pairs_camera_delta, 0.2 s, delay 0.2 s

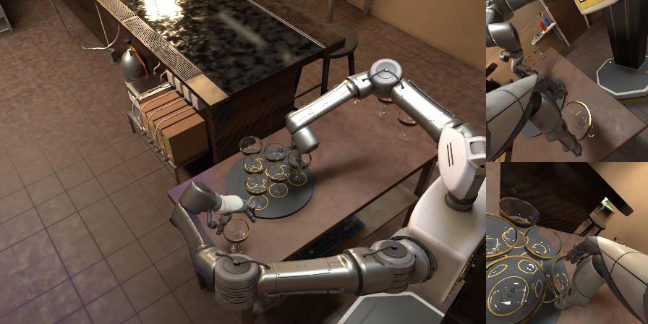R 205 -9 1704, 5 68 73, 1 -73 68, 81, tips 11 3 134, 25 99 135, 7 102 135, -11 99 131. L -22 208 1479, 5 68 73, -87 38 -30, 104, tips 9 9 133, 25 -111 135, 7 -111 136, -11 -111 131. Base. Camera 1368, -5 -68 -73

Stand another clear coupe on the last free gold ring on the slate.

R: position x=+0 y=+0 z=+0 rotation rx=+0.0 ry=-0.1 rz=+0.0 grip=+5 thumb thumb_x=+0 thumb_y=-3 thumb_z=+0 index index_x=+0 index_y=+3 index_z=+0 middle middle_x=+0 middle_y=+3 middle_z=+0 ring ring_x=+0 ring_y=+3 ring_z=+0 | L: position x=+0 y=+0 z=+0 rotation rx=+0.0 ry=+0.0 rz=+0.0 grip=-1 thumb thumb_x=+0 thumb_y=+1 thumb_z=+0 index index_x=+0 index_y=+0 index_z=+0 middle middle_x=+0 middle_y=+0 middle_z=+0 ring ring_x=+0 ring_y=+1 ring_z=+0 | base forward=+0 left=+0 turn_left=+0.0
